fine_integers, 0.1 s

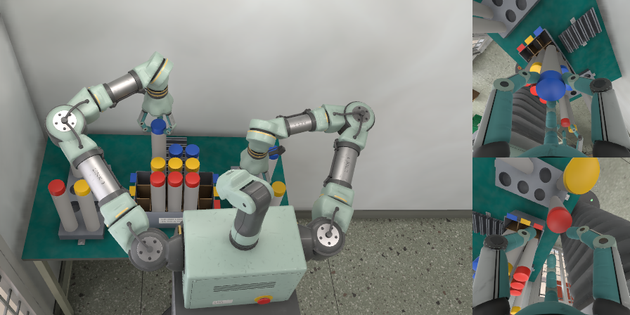R 335 -91 1081, 1 1 -100, -98 19 -1, 57, tips 0 -36 147, 31 18 146, -31 18 146. L 491 189 1167, 0 0 -100, 98 -18 0, 41, tips 0 28 146, 25 -14 146, -25 -15 146. Base. Camera -426 190 2264, 57 -17 -80, -12 -99 12
33504,-9102,108056,-19930,24152,12,5661,0,-3621,14660,3144,1823,14635,-3133,1846,14622,49099,18852,116666,24149,20081,-16,4109,0,2759,14590,2498,-1443,14596,-2534,-1451,14611,0,0,0

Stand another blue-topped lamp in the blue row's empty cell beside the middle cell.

32944,-11667,108047,-21927,22486,46,5678,0,-3594,14596,3165,1825,14634,-3113,1819,14614,49115,18855,116700,24147,20083,-26,2664,0,765,13748,-134,14,13240,114,17,13246,-3,11,3
